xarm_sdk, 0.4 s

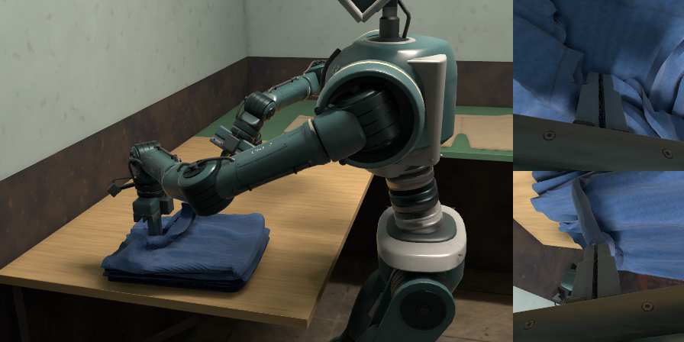R 436 -116 964, 48 40 -78, -88 21 -43, 2. L 536 29 859, 0 -3 -100, -3 -100 3, 3. Base. Camera -12 1281 1489, 22 -92 -33, -97 -23 -3
right.set_servo_cartesian([436.1, -116.4, 963.9, -151.1, 27.1, -89.3])
right.set_gripper_position(14)
left.set_servo_cartesian([536.3, 28.6, 858.9, 178.3, 0.0, -1.5])
left.set_gripper_position(20)
base.move(0.0, 0.0, 0.0)

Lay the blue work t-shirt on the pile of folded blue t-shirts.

right.set_servo_cartesian([436.2, -116.5, 964.0, -151.1, 27.1, -89.3])
left.set_servo_cartesian([532.9, 17.3, 857.8, 178.2, 0.0, -1.5])
left.set_gripper_position(49)
